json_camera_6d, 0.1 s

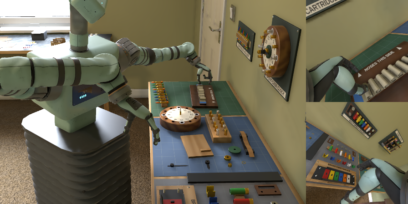R -33 92 932, 1 91 42, 87 20 -44, 81, tips 13 -10 103, 18 89 104, 3 90 105. L 289 -109 1884, 0 99 12, -100 -1 3, 27, tips 13 -12 104, 13 -66 105, 5 -36 62. Base. Camera 753, -1 -91 -42
{"right": {"position": [-0.033, 0.092, 0.932], "rotation": [0.484, -0.370, 0.793, 0.875, 0.196, -0.443], "gripper": 0.081, "thumb": [0.013, -0.010, 0.103], "index": [0.018, 0.089, 0.104], "middle": [0.003, 0.090, 0.105]}, "left": {"position": [0.289, -0.109, 1.884], "rotation": [-0.032, 0.120, -0.992, -0.999, -0.008, 0.031], "gripper": 0.027, "thumb": [0.013, -0.012, 0.104], "index": [0.013, -0.066, 0.105], "middle": [0.005, -0.036, 0.062]}, "base": [0.000, 0.000, 0.000]}

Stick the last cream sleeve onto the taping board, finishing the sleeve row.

{"right": {"position": [-0.034, 0.091, 0.932], "rotation": [0.484, -0.371, 0.792, 0.875, 0.195, -0.444], "gripper": 0.081, "thumb": [0.013, -0.010, 0.103], "index": [0.018, 0.089, 0.104], "middle": [0.003, 0.090, 0.105]}, "left": {"position": [0.288, -0.107, 1.886], "rotation": [-0.032, 0.121, -0.992, -0.999, -0.007, 0.032], "gripper": 0.027, "thumb": [0.013, -0.012, 0.104], "index": [0.013, -0.066, 0.105], "middle": [0.005, -0.036, 0.062]}, "base": [0.000, 0.000, 0.000]}
